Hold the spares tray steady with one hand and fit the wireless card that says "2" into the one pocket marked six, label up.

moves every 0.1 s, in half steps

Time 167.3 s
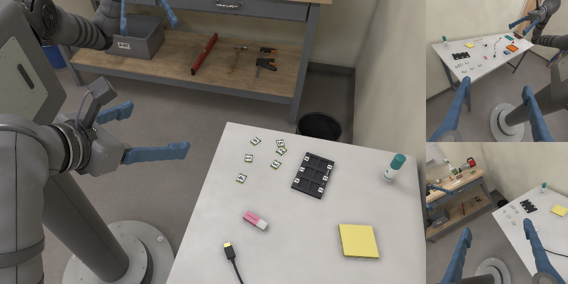C549 R471605348547558567576512437124e425628250 L454614448526549417407491466124e392652507

R500500500500500500485 L500500500500500500460
R512504501 L512504491504502498460
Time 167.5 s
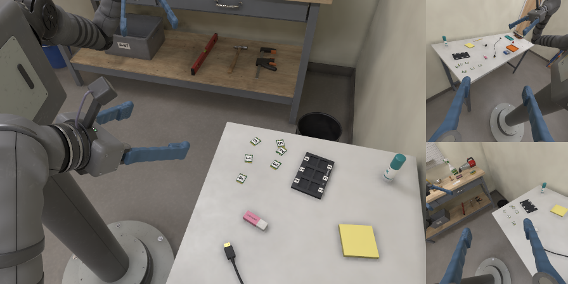C549 R471605348547558567576512437124e425628250 L454614448526549417407491466124e392652507

R532512506 L531512480512506495460
R561526511500502498500 L558524463520514491500
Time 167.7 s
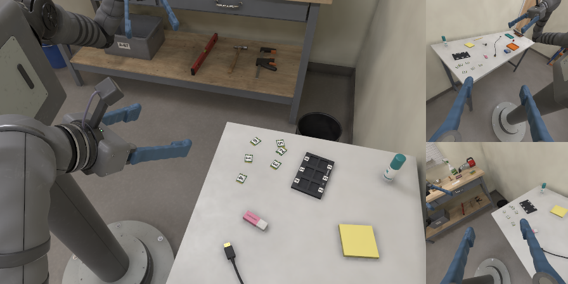C549 R474606349547558567576512437109e425629250 L457615446525552418406493467100e394651508

R583538516500502496500 L582534450527518489460
R597548519498504496500 L595540439531522484460e580426532
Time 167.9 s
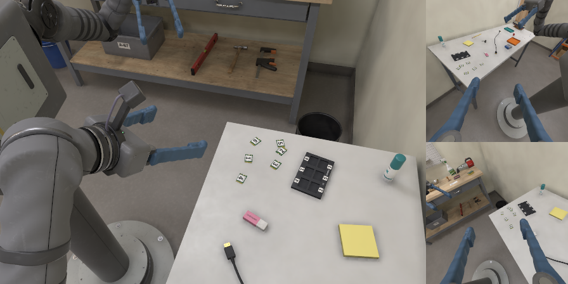C549 R479608350547557567576511436109e426630252 L462617442522556420404498472084e398646511

R603554519498504496500 L601546435535524484460e593418528
R603558519 L601548435535526484460e603420513
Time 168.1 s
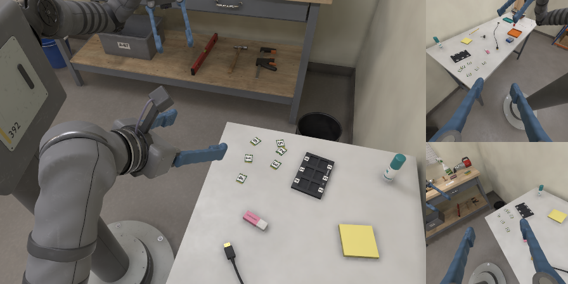C549 R488613352548558566576510436109e428632255 L471621436519563425402504479066e406639514

R601560519500504494500 L601552437533528484462e612428497
R601562519500504494500 L601554439533528484500e619448472
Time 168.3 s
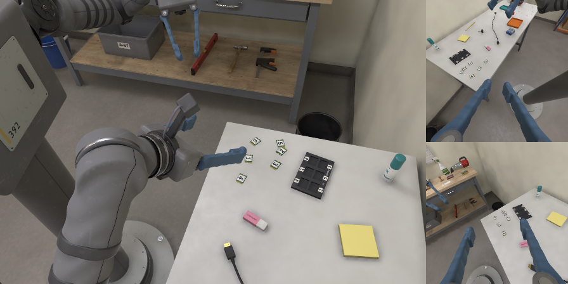C549 R497618353549557565575509435109e430635258 L479625431515570430401510489029e416632514

R599564519500504494500 L601556439531530486500e624464452
R599566517498504494500 L601556437531530486500e623474436
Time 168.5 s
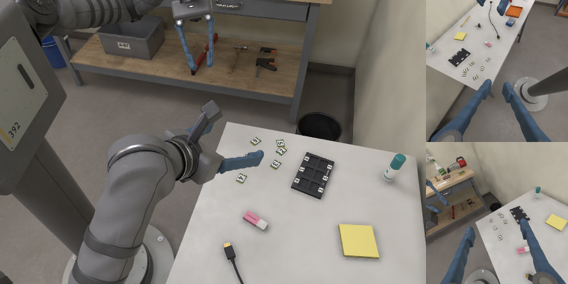C549 R508625355551557565575508434109e431638261 L490632424510577438401515502028e427628511

R597570517 L599558437531532488500e619476426
R595572518498504494500 L597560437532532490500
